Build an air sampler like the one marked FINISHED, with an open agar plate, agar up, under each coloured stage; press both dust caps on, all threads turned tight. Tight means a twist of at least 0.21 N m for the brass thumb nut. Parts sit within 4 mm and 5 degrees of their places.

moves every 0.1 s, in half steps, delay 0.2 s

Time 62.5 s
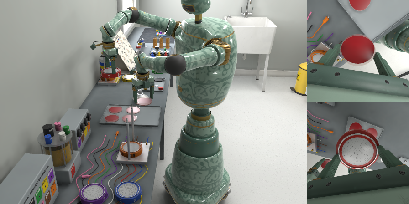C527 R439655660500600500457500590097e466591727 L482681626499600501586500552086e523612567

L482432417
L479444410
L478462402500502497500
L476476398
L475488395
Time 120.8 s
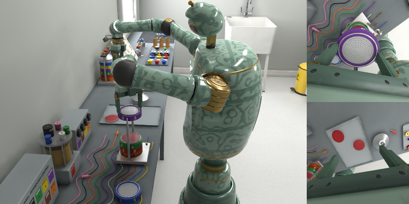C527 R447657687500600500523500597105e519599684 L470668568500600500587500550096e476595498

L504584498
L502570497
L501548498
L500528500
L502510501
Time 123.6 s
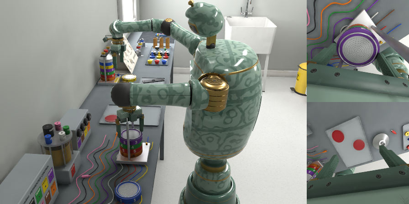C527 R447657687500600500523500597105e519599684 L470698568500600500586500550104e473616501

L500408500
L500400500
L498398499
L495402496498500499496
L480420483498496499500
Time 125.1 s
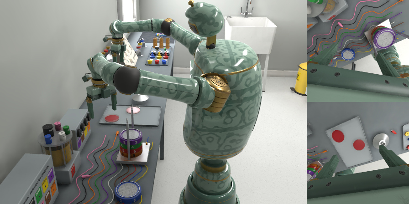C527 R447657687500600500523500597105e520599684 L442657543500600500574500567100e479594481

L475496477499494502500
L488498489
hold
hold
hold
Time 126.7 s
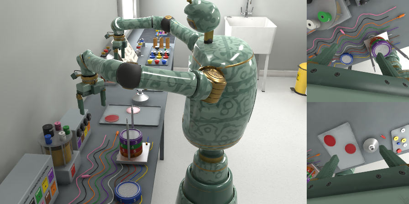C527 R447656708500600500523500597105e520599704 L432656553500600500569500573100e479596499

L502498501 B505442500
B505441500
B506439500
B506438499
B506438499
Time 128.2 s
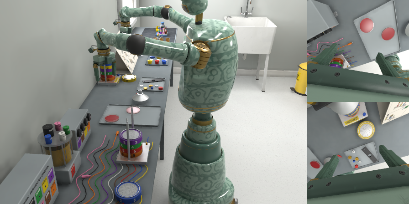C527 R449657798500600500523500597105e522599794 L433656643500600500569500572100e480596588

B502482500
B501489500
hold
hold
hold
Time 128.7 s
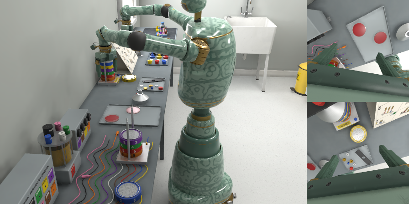C527 R449657810500600500523500597105e522599805 L433655655500600500569500573100e480596600

R508508496 L501510498
R514522495 L503526502
R512538497 L503552502
R510554497 L502574501
R504576498 L502592501
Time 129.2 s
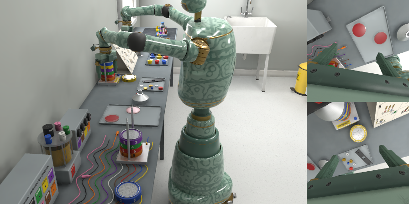C527 R450659809500600500523500597105e523600806 L433658655500600500569500573100e480597600

R501594498 L503602502
R499604502 L503606502
R499606502 L500604503
R502608501e482542491 L503604502
R502606501 L503602502
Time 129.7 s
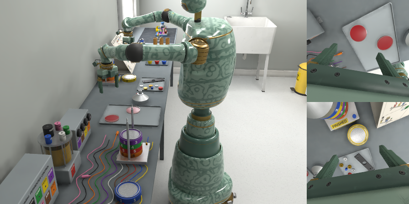C527 R451680808500600500523500597105e522609808 L433683656500600499569500573100e477611601

R500598500 L503596502e499552519
R500586500 L500582503
R500562500502500501500 L500556503
R501538498 L503536500
R500514500 L501516498
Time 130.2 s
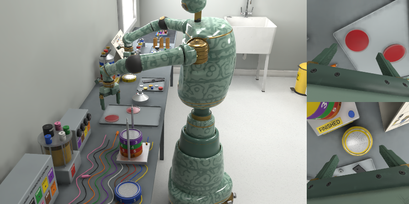C527 R451707808500600500523500597105e517622804 L433709656500600499569500573100e477626606

hold
L500498500
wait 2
R503500500
R501508498 L501506498
R501520498 L500520497
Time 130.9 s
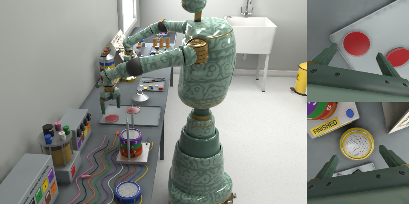C527 R451713808500600500523500597105e516625803 L434714656500600499568500573100e477629606

R500534497 L501534496
R498544496 L501540496503502500500
R498540499 L501538496
R500532500 L501532498500500500500
R500520500 L500518500
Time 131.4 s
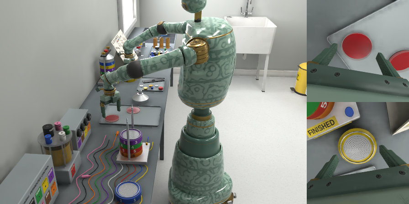C527 R451719808500600500523500597105e514629801 L433720656500600500569500572100e477634607

L502506501
hold
hold
R503500500500500500483 L500500500500500500483
hold
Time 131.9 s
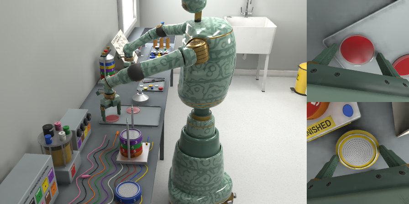C527 R451724808500600500523500597105e513633799 L434725655500600500569500572100e478637609

hold
R500500500
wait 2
R500486500 L500486500
R500470500 L500468500
R500438500 L503442502500502500500
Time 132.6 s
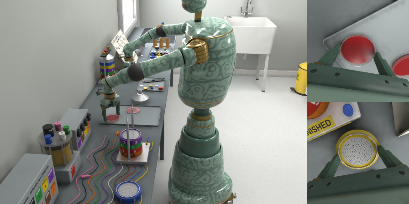C527 R451724808500600501523499597097e513632799 L433725655500600500569500572086e478637609

R503412500e517444525 L510420510500504500500e493446482
R503394500e519436524 L517408525500506500500e493436490
R501388498498500499500e522442521 L525406541500510500500
R501386498e523442517 L534410552500510500500
R501384498 L538414560500510500500
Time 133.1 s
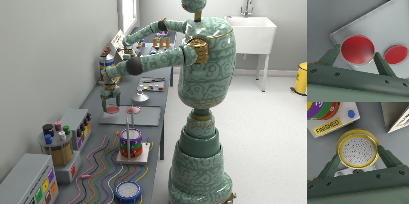C527 R451707808500600501523499597097e517621804 L435709658500600500571500570086e477626605

R501382498 L540416564500512500500
R503382500 L542420565498512499500
R501384498 L540422567498512499500
R501386498 L540422567500512500500
R501394496e503456492 L540422567501512498500
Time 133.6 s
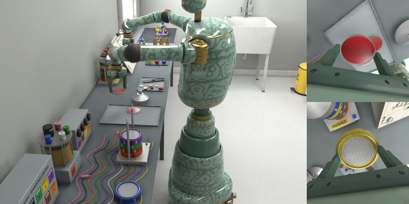C527 R451677808500600500523500597097e522608808 L445686674499600500578500563086e475612611

R504408491500496500500e503460492 L542422565501512498500
R510438473500486500500e510470497 L538428563500510500500
R514468453500476500500e512480501 L534436555500508500500
R516488447500470500500 L525452541500506500500
R516498447500470500500 L515470523500506500500
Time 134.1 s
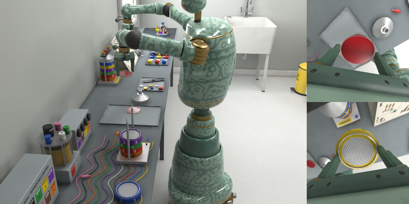C527 R452653805500600501519500598097e525598807 L456666692500600500584500554086e476599623

R520500435500464500500 L507486510
R525502419498454499500
R531502404498446499500
R534504393500442500500
R534504389500440500500
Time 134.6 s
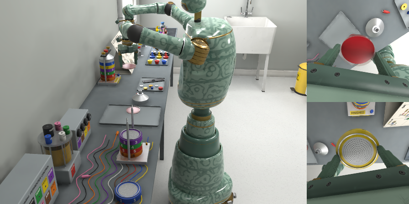C527 R457652789500600501486499599097e527596808 L460659698500600500586500550086e478594629

R533506390500440500500
R533506398498442499500
R529504410498448499500
R521502434500464500500
R514502458500478500500
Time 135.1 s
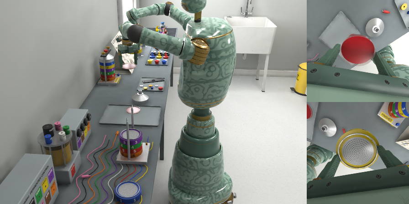C527 R466654761500600501437499578097e523596805 L460659698500600500586500550086e478594629

R507500480498488499500
hold
R501498498499500502500
hold
hold
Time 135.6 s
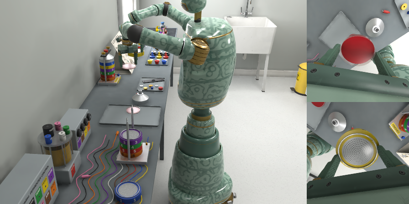C527 R469655751501600500423500563097e520596803 L460659698500600500586500550086e478594629

hold
B500502500
B499508500
R501496498 B497514500
B496520500
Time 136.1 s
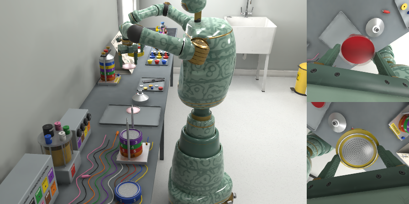C527 R469655751500600500423500564097e520596803 L460659698500600500586500550086e478594628

B495526500
B494531500
B493536500
B493540500
B492545500
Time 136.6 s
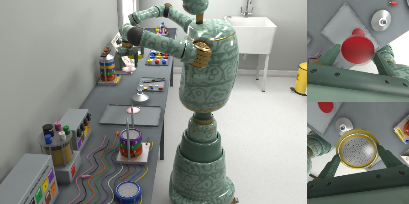C527 R470655737500600500423500564097e521596791 L461659685500600500586500550086e479594617

B491549500
B490552500
B490555500
L501498498 B489557500
B489558500
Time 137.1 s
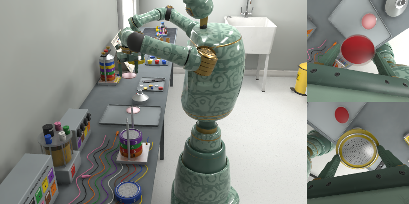C527 R472655711500600500423500564097e523596766 L463659658500600500586500550086e480594592

B489560500
B489560500
B489560500
B489560500
B489558500
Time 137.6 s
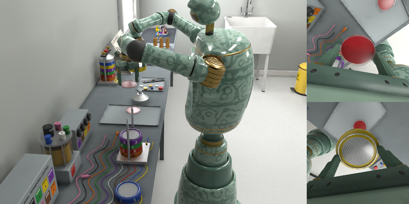C527 R474655679500600500423500564097e525596734 L465659626500600500586500550086e483594560

B489556500
R502498501 B490554500
B491551500
B491548500
B491544500
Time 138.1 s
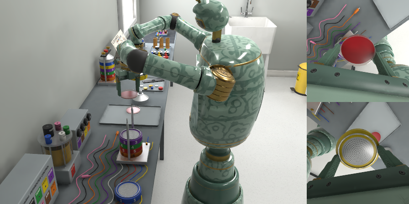C527 R477655648500600500423500564097e527596703 L467659595500600500586500550086e485594528

B493539500
B494534500
B495528500
B495523500
B496518500
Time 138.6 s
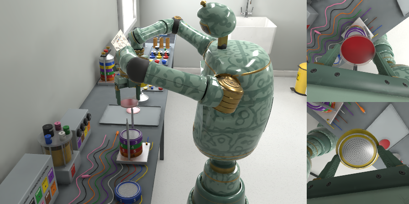C527 R478655626500600500423500564097e529596680 L469659573500600500586500550086e487594505

B498512500
B499506500
hold
hold
hold
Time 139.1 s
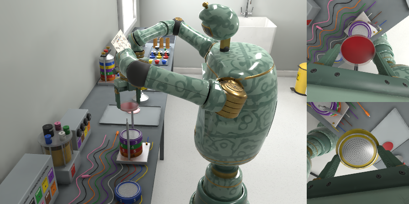C527 R479655619500600500423500564097e530596671 L470659566500600500586500550086e488594497

hold
hold
hold
L502500501
L504510505
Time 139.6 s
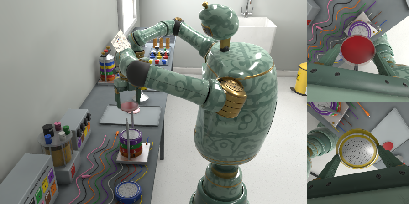C527 R479655619500600500423500564097e530596671 L470659567500600500586500550086e488594497

L504522508
L501540508
L501558506500502500500
L503580502
L504594501
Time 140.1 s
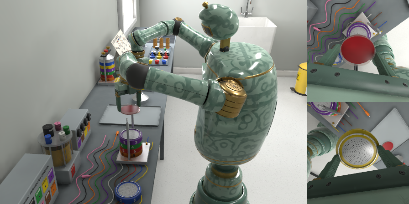C527 R479655619500600500423500564097e530596671 L470665568500600500586500550086e487597499

L504596498
L501586498
L503562500
L503536500
L501516498
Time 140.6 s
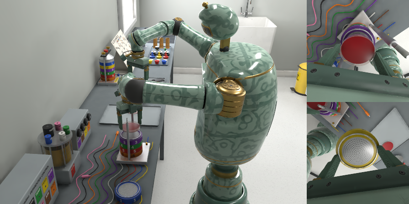C527 R479655619500600500423500564097e530596671 L470689568500600499587500550086e485612501

hold
hold
hold
L500508500
L499516502
L500520500
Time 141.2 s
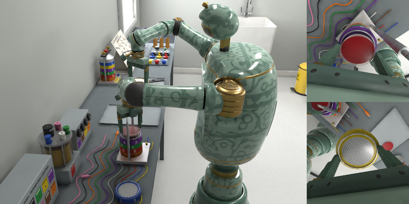C527 R479655619500600500423500564097e530596671 L470693568500600500587500550086e485616501

L500516500
L500508500
hold
hold
L501500498500500500511
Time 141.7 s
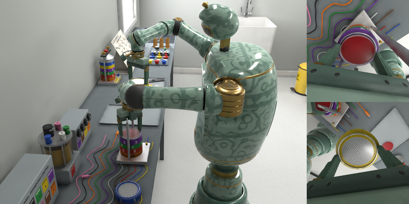C527 R479655619500600500423500564097e530596671 L470697569500600500587500550086e485619502

hold
hold
hold
L502492501
L502478501
L500456500
